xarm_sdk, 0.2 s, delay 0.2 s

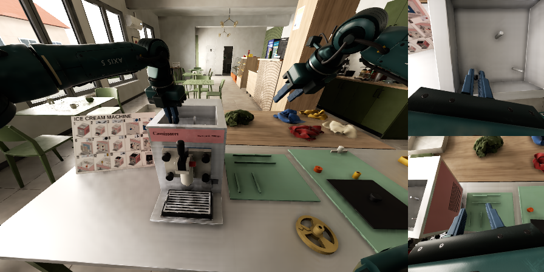R 510 -376 413, 64 0 -77, 0 -100 0, 44. L 578 -5 338, 23 -14 -96, -50 -87 0, 11. Base. Camera 117 -19 531, 85 -18 -50, -20 -98 0
right.set_servo_cartesian([510.1, -375.5, 413.0, 180.0, -40.0, 0.0])
right.set_gripper_position(342)
left.set_servo_cartesian([578.2, -4.7, 338.3, 179.8, -15.4, -29.7])
left.set_gripper_position(82)
base.move(0.0, 0.0, 0.0)

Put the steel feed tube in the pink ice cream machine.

right.set_servo_cartesian([510.7, -375.2, 412.9, 179.9, -40.0, 0.0])
left.set_servo_cartesian([579.6, -1.6, 333.3, 179.7, -14.8, -29.8])
left.set_gripper_position(0)
base.move(0.0, -0.1, 0.0)
